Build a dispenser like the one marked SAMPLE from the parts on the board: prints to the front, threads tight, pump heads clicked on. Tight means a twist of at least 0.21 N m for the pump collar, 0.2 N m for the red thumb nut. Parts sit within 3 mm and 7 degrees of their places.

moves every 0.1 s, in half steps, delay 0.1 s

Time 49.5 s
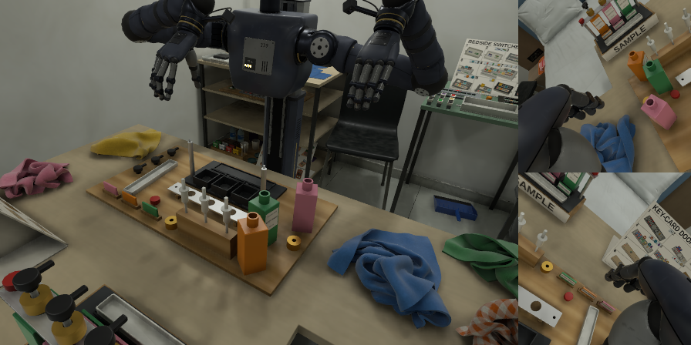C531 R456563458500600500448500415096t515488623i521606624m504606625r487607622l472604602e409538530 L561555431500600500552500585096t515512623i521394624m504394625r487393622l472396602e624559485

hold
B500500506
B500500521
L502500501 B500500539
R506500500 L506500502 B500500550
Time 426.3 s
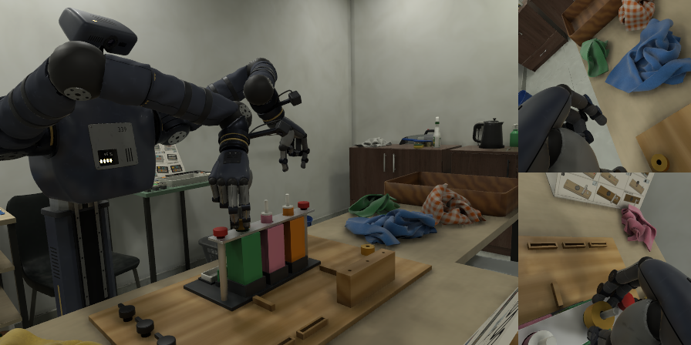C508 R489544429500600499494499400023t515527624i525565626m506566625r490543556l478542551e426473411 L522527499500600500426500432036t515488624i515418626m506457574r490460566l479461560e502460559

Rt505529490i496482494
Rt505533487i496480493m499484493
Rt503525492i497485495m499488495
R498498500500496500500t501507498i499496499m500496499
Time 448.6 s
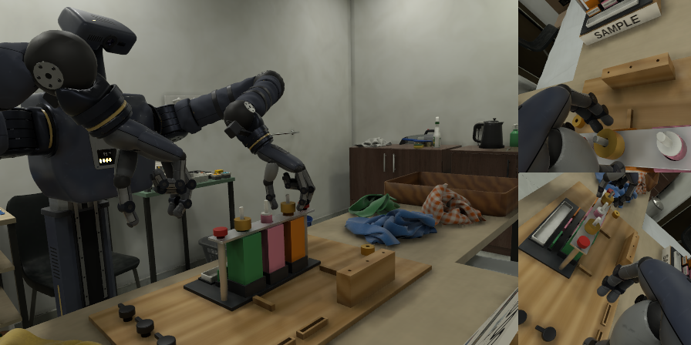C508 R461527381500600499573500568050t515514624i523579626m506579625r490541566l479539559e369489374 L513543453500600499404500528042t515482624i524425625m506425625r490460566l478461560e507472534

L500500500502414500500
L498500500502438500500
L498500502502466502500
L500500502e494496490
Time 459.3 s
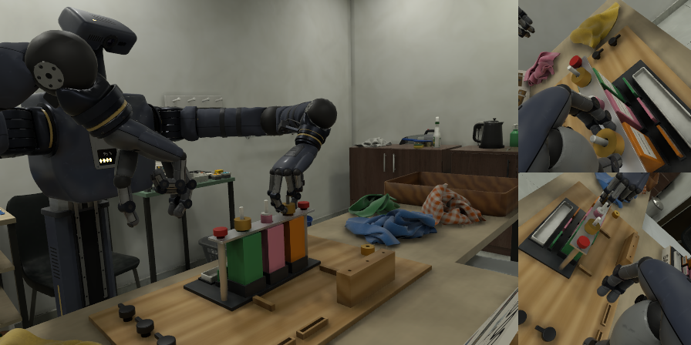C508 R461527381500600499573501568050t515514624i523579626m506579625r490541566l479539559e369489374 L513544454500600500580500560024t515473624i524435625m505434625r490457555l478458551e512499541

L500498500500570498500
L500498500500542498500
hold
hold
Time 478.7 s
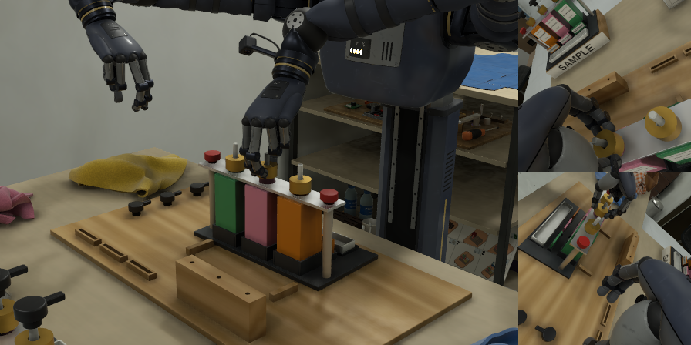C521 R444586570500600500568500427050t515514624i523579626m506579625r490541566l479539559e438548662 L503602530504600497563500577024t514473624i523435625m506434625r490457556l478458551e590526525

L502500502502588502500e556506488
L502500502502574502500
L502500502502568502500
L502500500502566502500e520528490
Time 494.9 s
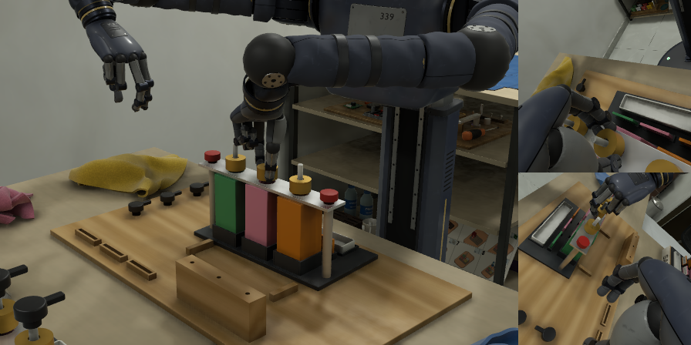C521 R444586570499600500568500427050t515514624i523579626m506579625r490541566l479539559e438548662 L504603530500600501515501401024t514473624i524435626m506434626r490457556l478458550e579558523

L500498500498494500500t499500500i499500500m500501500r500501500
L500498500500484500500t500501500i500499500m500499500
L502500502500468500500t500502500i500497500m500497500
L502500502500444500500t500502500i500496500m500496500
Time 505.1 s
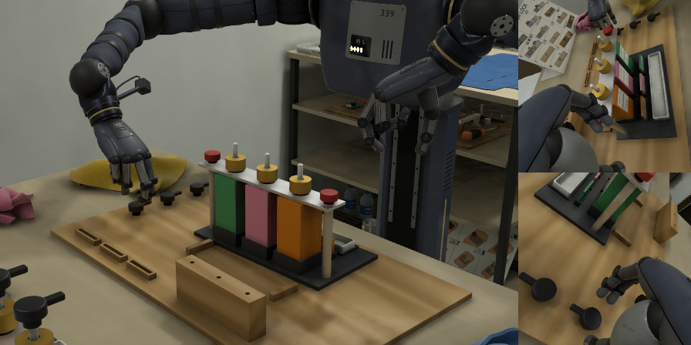C521 R444631570499600500567500426043t515517624i523575626m506575625r490541566l479539559e438566661 L551586509500600500595500470042t515482624i524425625m506425625r490460566l479461560e646547526

R500520500t500504500i500494500m500495500
R500512500t500504500i500494500m500495500
R500506500t500504500i500494500m500495500
Rt500504500i500494500m500495500
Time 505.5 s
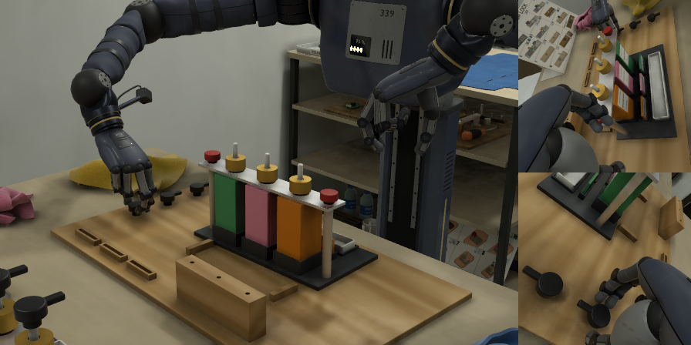C521 R444635570499600500567500426033t515522624i523569626m506570625r490541566l479539559e438568661 L551586509500600500595500470042t515482624i524425625m506425625r490460566l479461560e646547526

Rt500504500i500494500m500495500
Rt500505500i500499500m500494500
Rt500505500m500500499
Rt501507498i499494498m500496498
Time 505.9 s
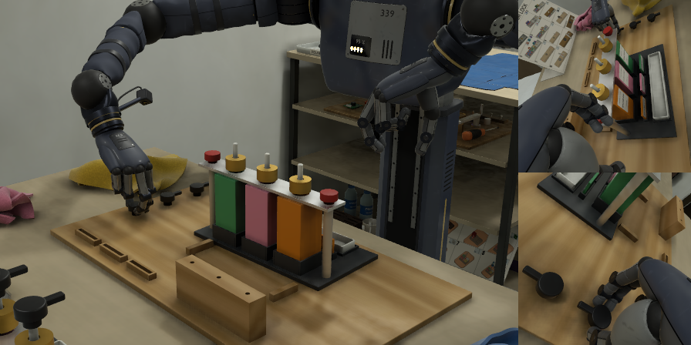C521 R444635570499600500567500426023t515526625i524564626m506564626r490541566l479539559e438568661 L551586509500600500595500470042t515482624i524425625m506425625r490460566l479461560e646547526

Rt502521493i498486495m499489495r500500498l500501498
Rt504533486i497479492m499482492r500500497l501500497
Rt504536484i497478492m499480491l501501497
Ri497478492r500500497l501501497
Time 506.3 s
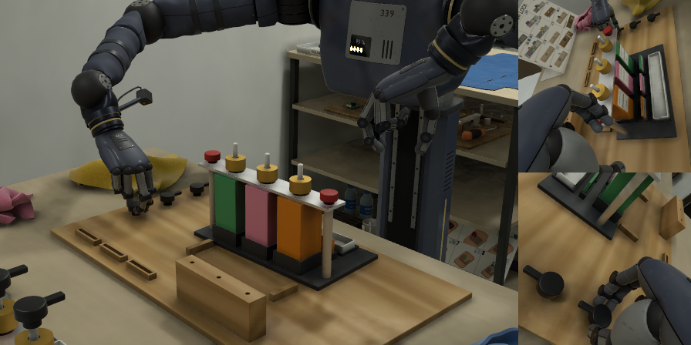C521 R444635570499600500567500426019t515529624i523563625m506564625r490541565l478539558e438568661 L551586509500600500595500470042t515482624i524425625m506425625r490460566l479461560e646547526

R500498500r500500497
R500488500r500500497l500500498
R502476500i495480492r500500497l500500498e498484504
R506458498e496474500
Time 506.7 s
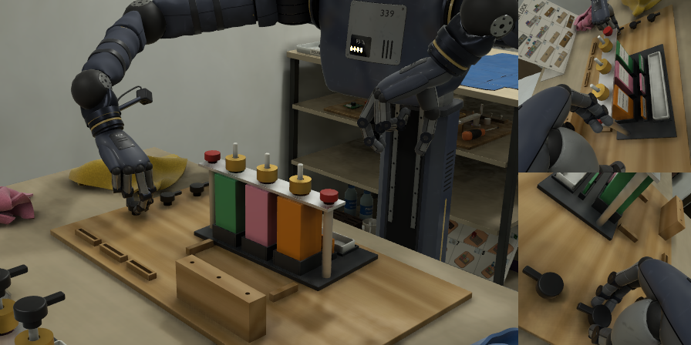C521 R444634570499600500567500426018t514529624i525561626m507563625r490541561l479540554e438567661 L551586509500600500595500470042t515482624i524425625m506425625r490460566l479461560e646547526

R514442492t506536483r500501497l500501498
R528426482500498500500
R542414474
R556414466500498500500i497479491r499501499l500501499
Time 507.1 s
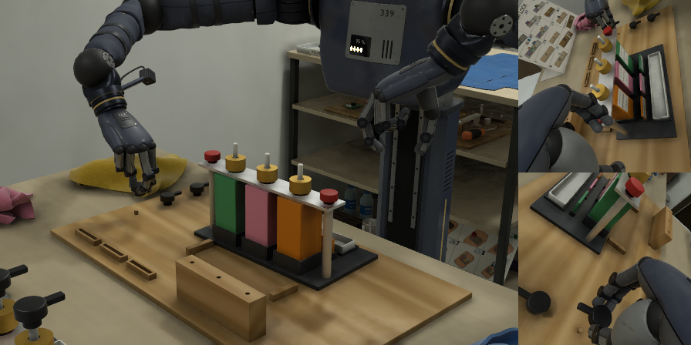C521 R446625569499600500567500426018t514529624i524561626m507563625r490541558l479541552e438562661 L551586509500600500595500470042t515482624i524425625m506425625r490460566l479461560e646547526

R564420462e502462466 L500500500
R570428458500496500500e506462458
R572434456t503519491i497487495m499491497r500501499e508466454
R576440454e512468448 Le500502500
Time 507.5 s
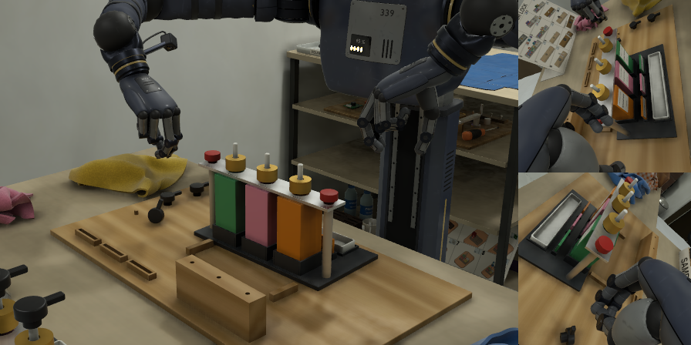C521 R460605560499600500569500427000t516547618i524552623m506550620r490542557l478542551e438554654 L551586509500600500595500470042t515482624i524425625m506425625r490460566l479461560e646547526

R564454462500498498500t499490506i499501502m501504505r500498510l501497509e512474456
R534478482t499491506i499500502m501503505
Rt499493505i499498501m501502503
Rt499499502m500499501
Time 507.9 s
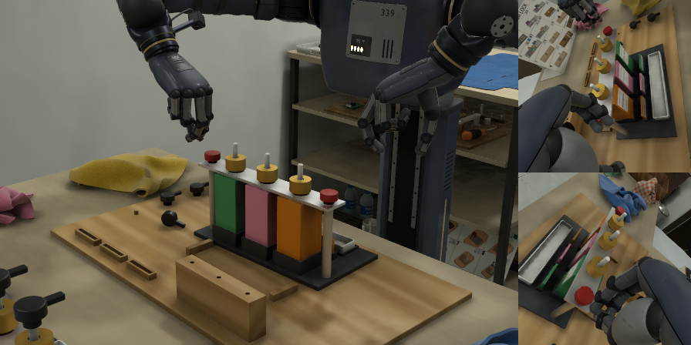C521 R473596553499600500570500428000t516544622i524553625m506551624r490540564l479539558e440549646 L551586509500600500595500470042t515482624i524425625m506425625r490460566l479461560e646547526

R500500502t499501501i499499500
Rt499493502i502510503m499495496
R502498498t500479503i501526504m499488481
Rt499462501i497539501m499488462
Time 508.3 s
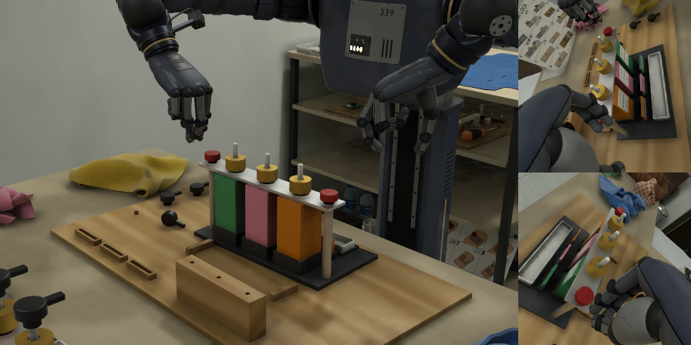C521 R473596553500600500570500428000t515541625i524552626m506551625r490540566l479539560e440549646 L551586509500600500595500470042t515482624i524425625m506425625r490460566l479461560e646547526

Rt501458498i491541496m501497461
Rt501469496m501505472
Rt500483496i494516495m501505488
Rt500493498m500503495
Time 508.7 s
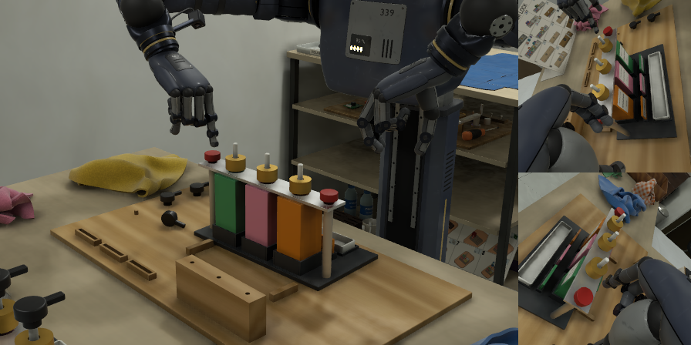C521 R473596553500600500570500428060t515495625i518599626m506541579r490540566l479539560e440549646 L551586509500600500595500470042t515482624i524425625m506425625r490460566l479461560e646547526

hold
hold
Ri500503499
R498500502500504502500t500505501i500494500
R492500504498516504500t500512502i500488501
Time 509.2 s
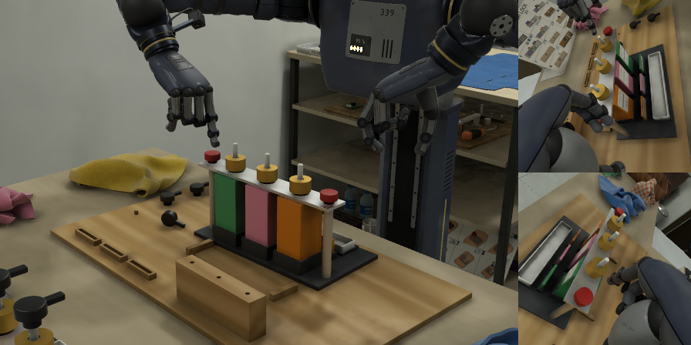C521 R473596553500600500569500428070t515488623i515603625m506544574r490540566l479539560e440549646 L551586509500600500595500470042t515482624i524425625m506425625r490460566l479461560e646547526

R484502506498532508500t500513501i500487500
R476504510498550514500t500512500i500488500
R472508510498562518500t499510500i499488500
R472510510500566518500t499511500i499487500e504456514
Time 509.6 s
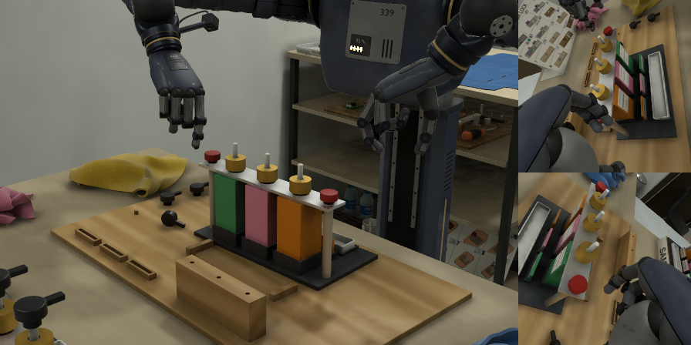C521 R468597554492600500547504412046t515504625i515586625m506544574r490540566l479539560e439546651 L551586509500600500595500470042t515482624i524425625m506425625r490460566l479461560e646547526

R474514508502568518500t500511500i500489500
R476518506504568518500t500510500i500495500
R476524506508568516500t500509500i500496500
R478528504510568516500t501503499i501492499r500500499l500500499
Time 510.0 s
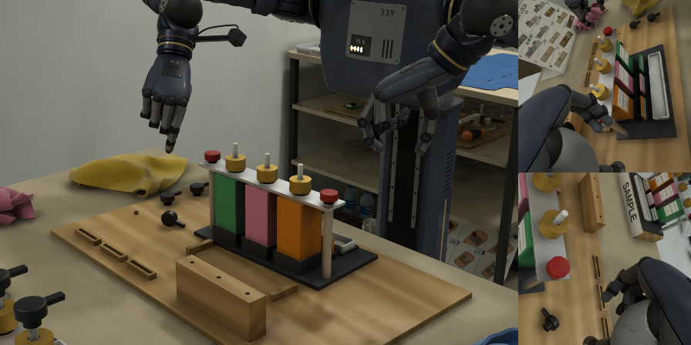C521 R462600556481598509498509400027t515517625i515575625m506544574r490540566l479539560e441538651 L551586509500600500595500470042t515482624i524425625m506425625r490460566l479461560e646547526

R480528504512568516500t500499500i500499500r501500500
R482530502514570514500t500504499i500496499r500500499e528492426
R484534500514570512500t501517497i501486497m500500498r500500498l500501498e532498422
R488538500516568510500t500501500i500501500m500500501r499500500l500500501e536508420
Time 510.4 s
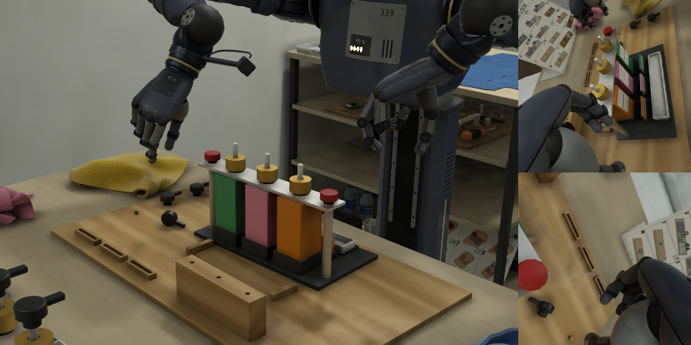C521 R458606558480594527450514415020t515521624i516569625m506544574r490540565l479539559e445536639 L551586509500600500595500470042t515482624i524425625m506425625r490460566l479461560e646547526

R488540500520568508500t500496501i499506501m500500501r500500501l500500501 L500500500
R490540498520568506500
R494542498520568504500
R498542498520566502500
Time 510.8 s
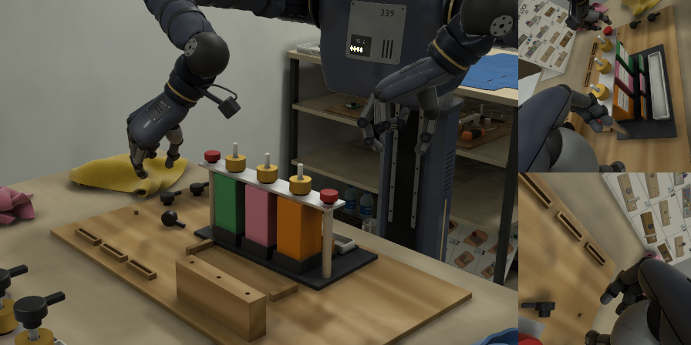C521 R456613558492589544418519447021t515522624i515571625m506544574r490540566l478539559e452540623 L551586509500600500595500470042t515482624i524425625m506425625r490460566l479461560e646547526

R502542496518566500500
R504542496518566498500e550552440
R506542494518564494500
R508536494514556494500
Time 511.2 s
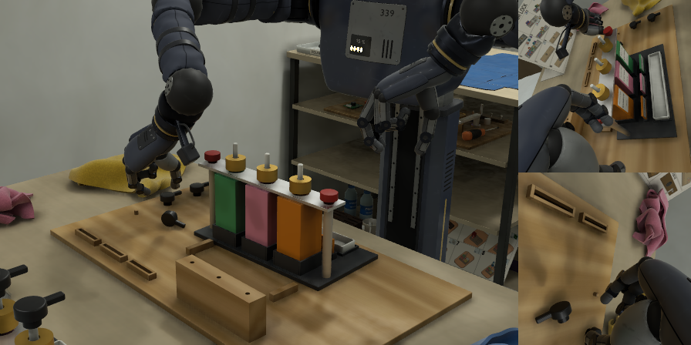C521 R457622558517582554403523495022t515521624i515572625m506544574r490540566l478539559e462551609 L551586509500600500595500470042t515482624i524425625m506425625r490460566l479461560e646547526

R508532496510548494500
R506522498508536496500
R506514498506524496500
R504506498
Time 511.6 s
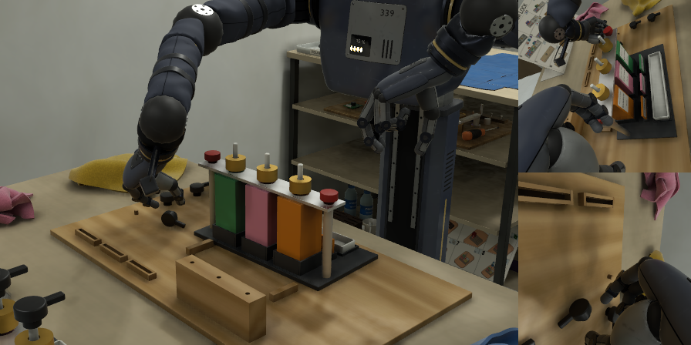C521 R460629557541576551410526534022t515521624i515572625m506544574r490540566l478539559e472562601 L551586509500600500595500470042t515482624i524425625m506425625r490460566l479461560e646547526

R500502500
hold
hold
hold
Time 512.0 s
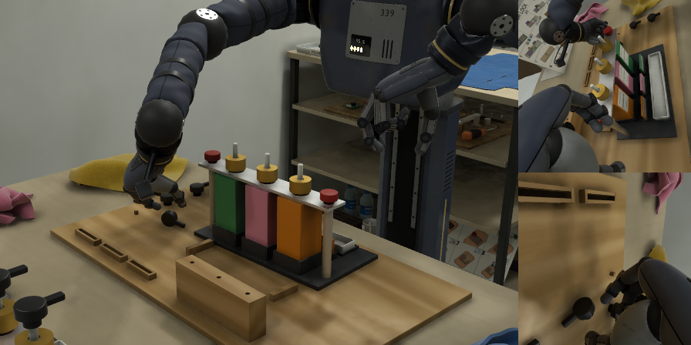C521 R460629557543575550411527536022t515521624i515572625m506544574r490540566l478539559e474564600 L551586509500600500595500470042t515482624i524425625m506425625r490460566l479461560e646547526

R500508500496502500500
R500516500494504500500
R498522502
R498520500
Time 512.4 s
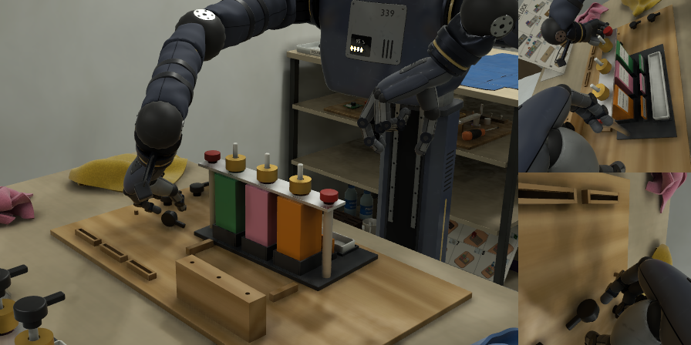C521 R460632557544576548411528537022t515521624i515572625m506544574r490540566l478539559e473564601 L551586509500600500595500470042t515482624i524425625m506425625r490460566l479461560e646547526

R500516500
R502510500
R500506500
R500504500
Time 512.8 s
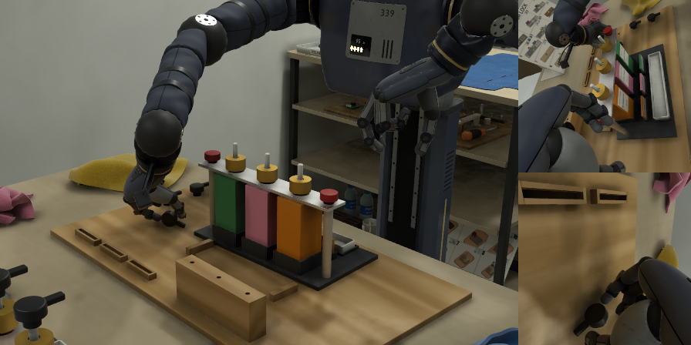C521 R460635557544576547411528537022t515521624i515572625m506544574r490540566l478539559e474566601 L551586509500600500595500470042t515482624i524425625m506425625r490460566l479461560e646547526

hold
hold
hold
R500502500t500506500i500496500
hold
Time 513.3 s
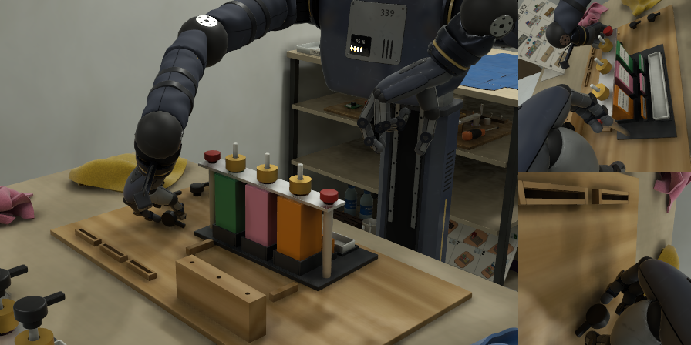C521 R460635556544576547411528537022t515521624i515572625m506544574r490540566l478539559e474567600 L551586509500600500595500470042t515482624i524425625m506425625r490460566l479461560e646547526

R500502502t500506500i500496500
Rt500505500i500495500
Rt500504500
Rt500501500i500499500
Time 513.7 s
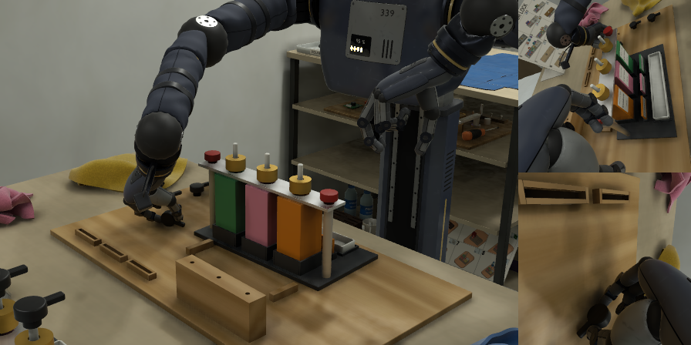C521 R460635557544576547411528537013t515527625i515568625m506544574r490540566l478539559e474567600 L551586509500600500595500470042t515482624i524425625m506425625r490460566l479461560e646547526

Rt501508498i501493498m500500499r500500499l501500499
Rt501515496i502486496m500500497r500500497l501500497
Rt501518494i502482494
Rt501515496i502486496m500500497r500500497l501500497
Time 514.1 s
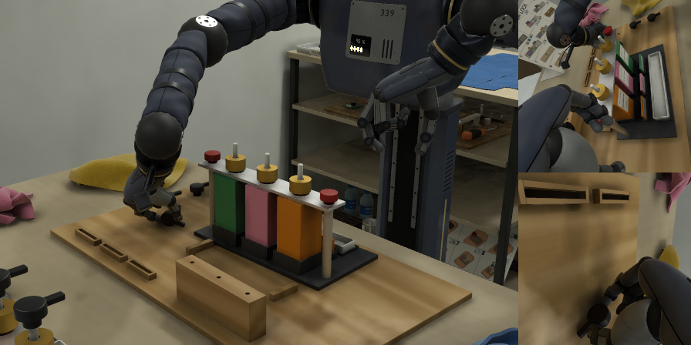C521 R460636557544576547411528537011t515529624i515566625m506544572r490540564l479539558e474567600 L551586509500600500595500470042t515482624i524425625m506425625r490460566l479461560e646547526

Rt501510497i502490497m500500497r500500497
R500500500t500508498i501492498m500500497l501500498
R500500500498500502500m500500497r500500497l500500498
R500496500496500502500m500500497l500500498
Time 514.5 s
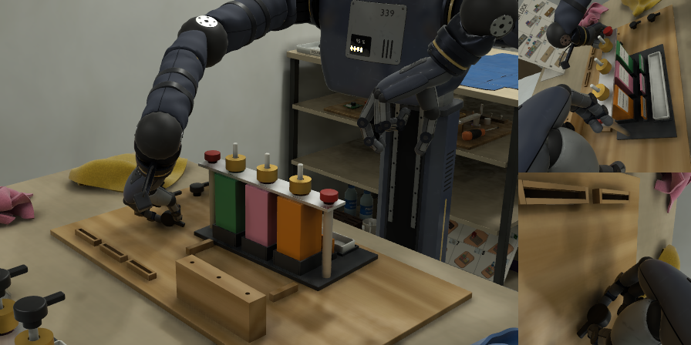C521 R460636557544576547411528537011t515529624i515566625m506544568r490540561l480539555e474567600 L551586509500600500595500470042t515482624i524425625m506425625r490460566l479461560e646547526

R500490500490498502500t501509498m500500497r500501497l500501498
R498484500482498506500e454462532
R498478502474496508500m500500497l500501499
R496478500466496508500m500501498r499501499l500501499
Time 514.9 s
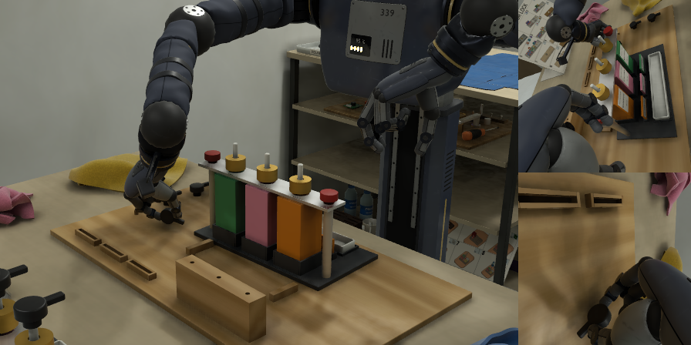C521 R460633556540582540410528533011t515529624i515566625m506544565r490541558l479540552e468563604 L551586509500600500595500470042t515482624i524425625m506425625r490460566l479461560e646547526

R494478498458496510500i502491498
R492480496450494514500t501512497i502489497m500501499r500501499l500501499
R492484494444494514500t501513497i502487497r500501499
R492488492444492514500t502515496i502485496
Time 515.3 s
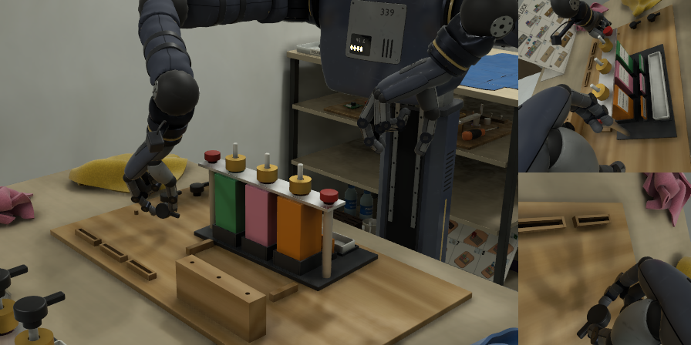C521 R458630555532593517407528522011t515529624i515566625m506545563r490542557l478541551e454554618 L551586509500600500595500470042t515482624i524425625m506425625r490460566l479461560e646547526

R490494492444492514500t501517495i502484495r500501499e460486568
R490500492444494516500t502518494i503482494e466500564
R490504492442494516500e470514566 Le500498500
R492510492442492514500e472526562
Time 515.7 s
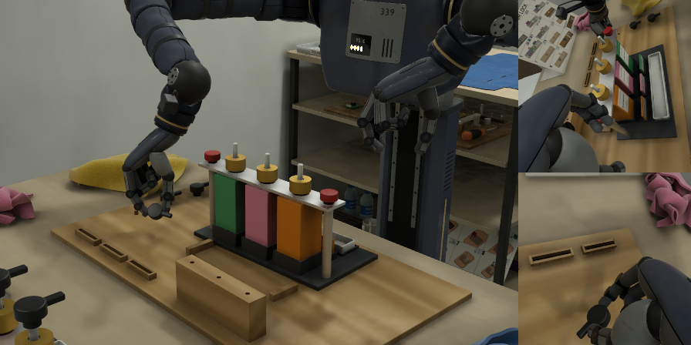C521 R455629551520594474403522504011t515530624i516565625m506545563r490543556l478541551e445552633 L551586509500600500595500470042t515482624i524425625m506425625r490460566l479461560e646547526

R492512494444492514500
R494516496444492516500e484562558
R494518498444494516500e490592566
R496518500450494512500e500602564
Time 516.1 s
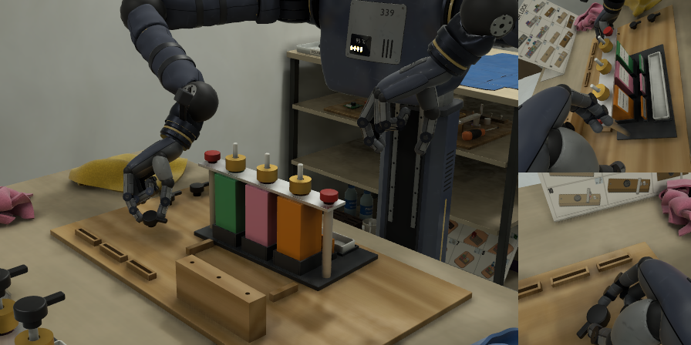C521 R454630548514581443401512492011t515530624i516565625m506545563r490543556l478541551e440560645 L551586509500600500595500470042t515482624i524425625m506425625r490460566l479461560e646547526

R496516502458496510500e506590558
R496512502468498510500e510568542
R496510502478498508500e510548528
hold
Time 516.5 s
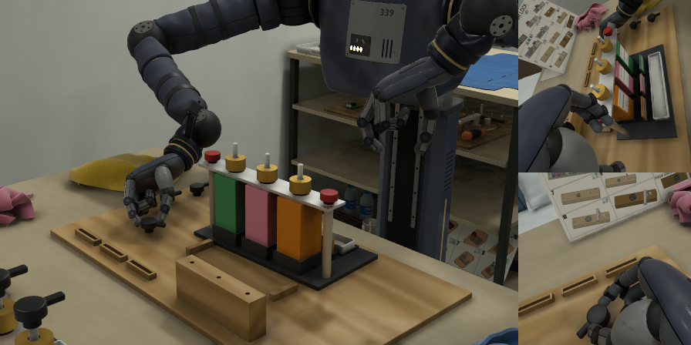C521 R453633548511559420401500486011t515530624i516565625m506545563r490543556l478541551e441578657 L551586509500600500595500470042t515482624i524425625m506425625r490460566l479461560e646547526

hold
R500500500498500500500
hold
hold
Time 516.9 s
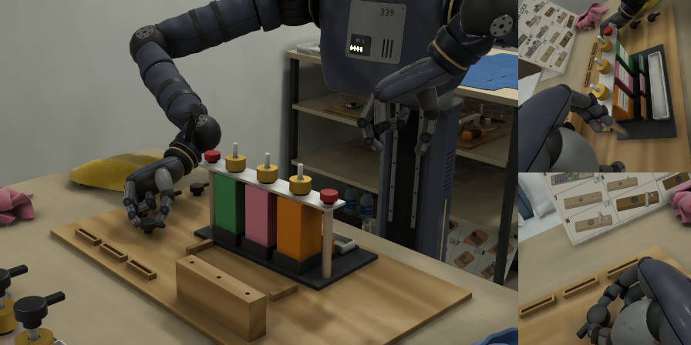C521 R453633548511557418401499486011t515530624i516565625m506545563r490543556l478541551e442581658 L551586509500600500595500470042t515482624i524425625m506425625r490460566l479461560e646547526

R500504502498500498500
R500510502494500498500e506520510
R498512500e508526512
R498508500e506520508
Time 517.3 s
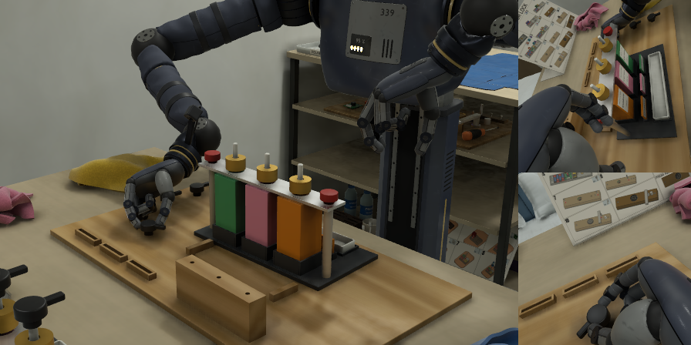C521 R453635548511554417401499486011t515530624i516565625m506545563r490543556l478541551e442583659 L551586509500600500595500470042t515482624i524425625m506425625r490460566l479461560e646547526

R500504500t503518494e504514506
Re504512506
R500504500t503513497i501488497
Rt502514496i501486496
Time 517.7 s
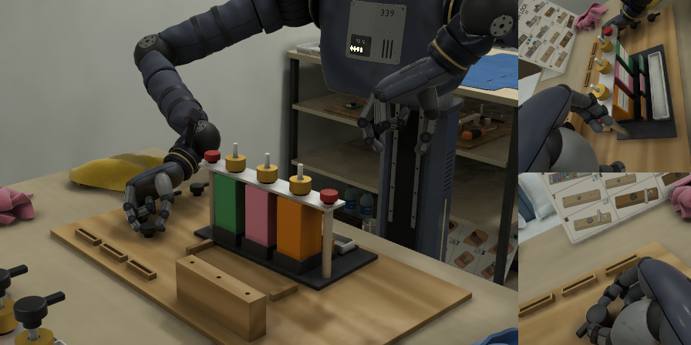C521 R453635548511554417401499486011t516530624i516565625m506545563r490543556l479541551e443586661 L551586509500600500595500470042t515482624i524425625m506425625r490460566l479461560e646547526

R500502500t501516495i501484495
Rt501518494i502482494
Rt501514496i502487496
Rt500505499i501495499
Rt500499500i500501500e504510506
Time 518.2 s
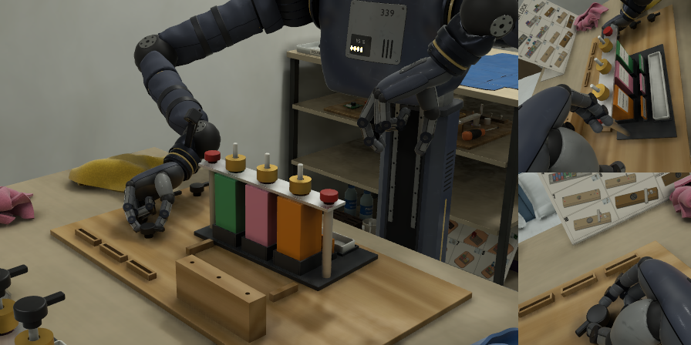C521 R453635548511555417401499486011t517530624i515566625m506545562r490543556l479541551e444586661 L551586509500600500595500470042t515482624i524425625m506425625r490460566l479461560e646547526

Rt500498500i500502500
Rt500497500i500503500
Rt500496500i500504500
Rt499489500i500509500m500499505r500500503l500500503
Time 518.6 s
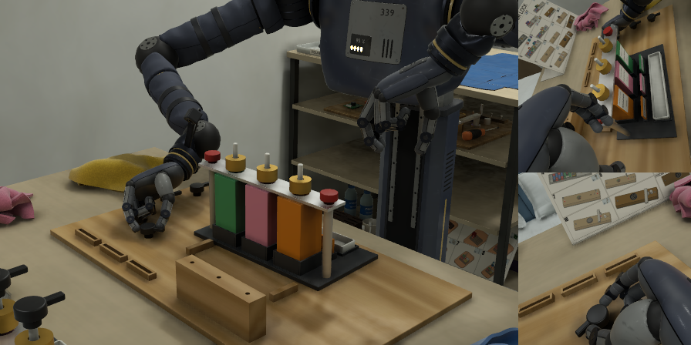C521 R453635548511555417401499486015t516527624i515568625m506545563r490543556l479541551e444588662 L551586509500600500595500470042t515482624i524425625m506425625r490460566l479461560e646547526

Rm500498507r500499504l500498504
Rm500498507r500498507l500498508
R498502500m500500506r500499504
Rm500500504r499501503l500499506
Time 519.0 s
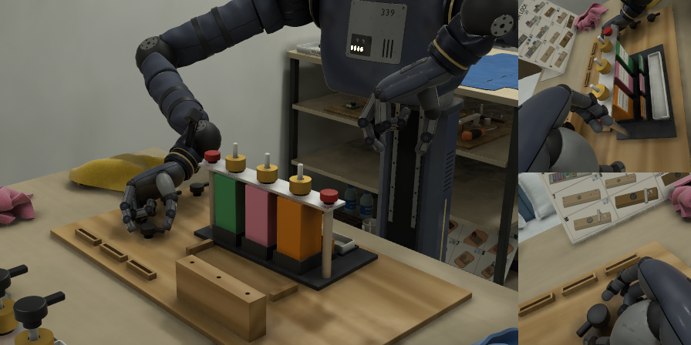C521 R453635548511555417401499486028t515517624i515577625m506543569r490541561l479539555e444588662 L551586509500600500595500470042t515482624i524425625m506425625r490460566l479461560e646547526

Rm500500503r500500502l500500506
Rr500500502l500501506
R498500500l499501504
R498498500r500499501l499501503e504510508
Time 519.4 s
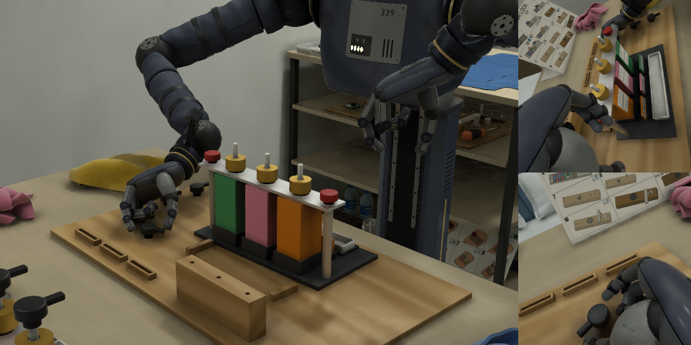C521 R453635548511555417401499486029t515516624i515577625m506543574r490541565l479538562e444588661 L551586509500600500595500470042t515482624i524425625m506425625r490460566l479461560e646547526

R496494500498500498500l499501501e504512510
R498488500500498500500e502508510
R500484500506490506500l500501499e498496510
R500480498514482512500l501500498e492480506
